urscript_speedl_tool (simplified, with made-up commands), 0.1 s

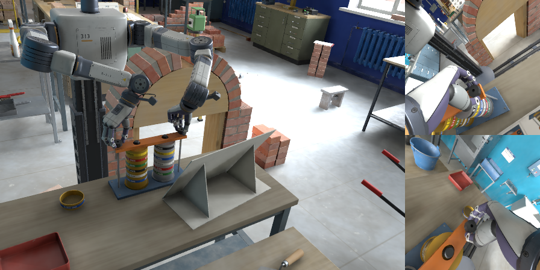R -243 640 1041, 0 100 0, -65 0 -76, 27, tips 15 25 124, 24 67 125, 6 67 124, -10 40 63, -21 39 57. L -21 640 1175, 0 100 0, 52 0 -85, 26, tips 15 -26 124, 24 -67 126, 6 -67 125, -10 -40 62, -21 -40 56. Base. Camera 856, 5 49 87, 100 -10 0

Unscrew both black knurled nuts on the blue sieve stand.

right: speedl(in_tool([0.000, 0.001, 0.005, 0.00, -0.01, -0.96]), a=5)
right: rq_move(224)
right: set_thumb([0.000, 0.000, 0.000])
right: set_index([0.000, 0.000, 0.000])
right: set_middle([0.000, 0.000, 0.000])
right: set_ring([0.000, 0.000, 0.000])
right: set_little([-0.005, 0.003, -0.017])
left: speedl(in_tool([0.009, 0.003, 0.003, 0.00, 0.00, -0.96]), a=5)
left: rq_move(225)
left: set_thumb([0.000, 0.000, 0.000])
left: set_index([0.000, 0.000, 0.000])
left: set_middle([0.000, 0.000, 0.000])
left: set_ring([0.000, 0.000, 0.000])
left: set_little([0.000, 0.000, 0.000])
set_base([0.000, 0.000, 0.00])
